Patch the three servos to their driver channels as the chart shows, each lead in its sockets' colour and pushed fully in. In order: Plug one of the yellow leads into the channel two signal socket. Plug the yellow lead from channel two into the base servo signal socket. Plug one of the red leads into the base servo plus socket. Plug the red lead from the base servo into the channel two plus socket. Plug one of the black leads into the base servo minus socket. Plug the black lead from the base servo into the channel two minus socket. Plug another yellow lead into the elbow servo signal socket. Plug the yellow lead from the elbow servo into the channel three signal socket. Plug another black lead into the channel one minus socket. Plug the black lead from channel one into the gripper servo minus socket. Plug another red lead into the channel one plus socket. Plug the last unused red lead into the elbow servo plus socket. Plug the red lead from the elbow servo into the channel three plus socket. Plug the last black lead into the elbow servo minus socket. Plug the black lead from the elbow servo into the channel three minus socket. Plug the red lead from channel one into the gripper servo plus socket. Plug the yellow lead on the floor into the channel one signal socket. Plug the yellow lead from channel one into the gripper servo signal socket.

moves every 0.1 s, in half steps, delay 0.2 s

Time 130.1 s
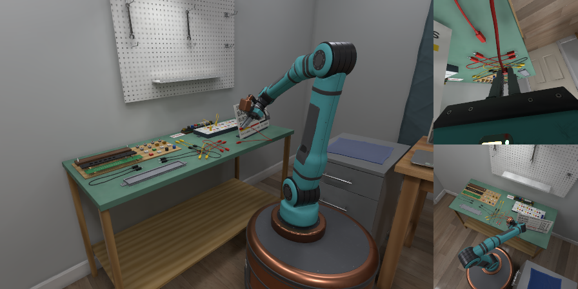C520 R532593589438573473539499408010

R493414483509540467500
R492414483507540469500
R494414482505540468500
R493414483505540470500
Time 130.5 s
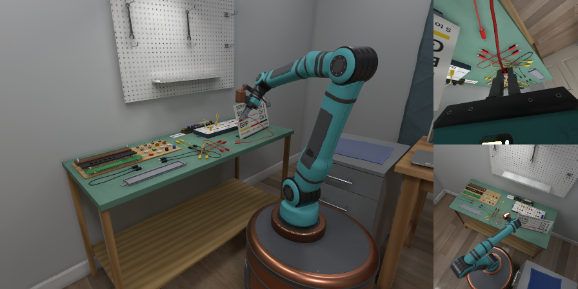C520 R530580586449585489518499402010

R494412481503542472500
R493412482502544474500
R492410482498544476500
R491410482497544476500
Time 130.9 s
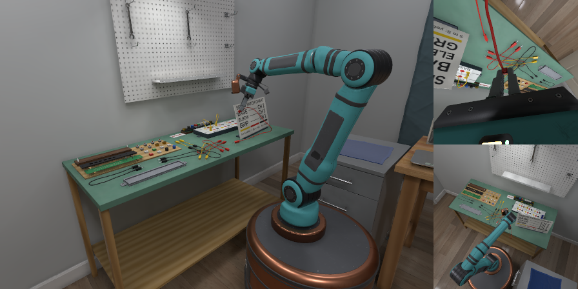C520 R529566583462593501495499400010

R490408483495546476500
R485408484494546479500
R481410488493548481500
R470422499493548483500
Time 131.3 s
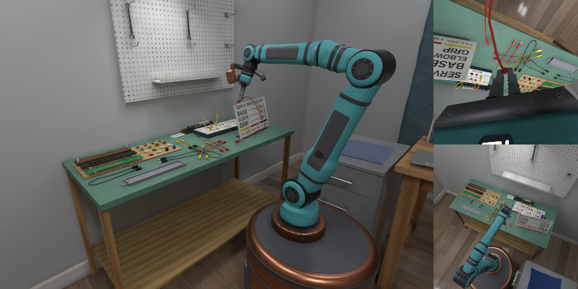C520 R528552581476597507471500404010

R461438511492548486500
R455476526491548486500
R452512541491548489500
R455542548491550489500
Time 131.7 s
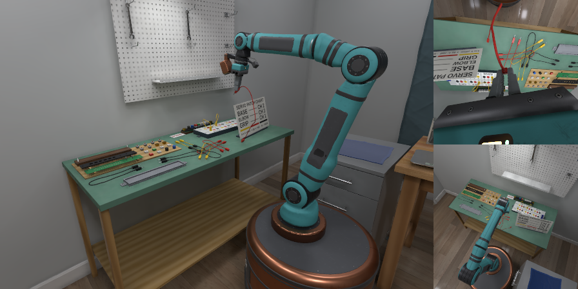C520 R522542582487599508446499416010

R459556553493550490500
R463562555492550491500
R466562559493550493500
R467560562492550493500
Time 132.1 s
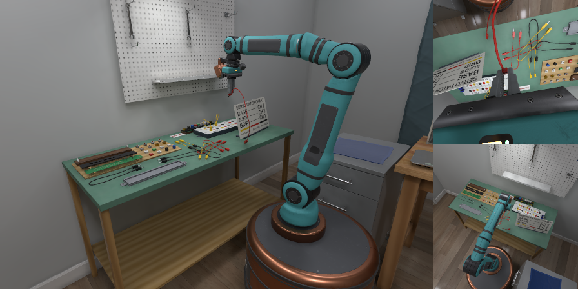C520 R515550590494600505425499434010

R469558564492550494500
R471556567491550496500
R473554569490550497500
R473552571490550498500
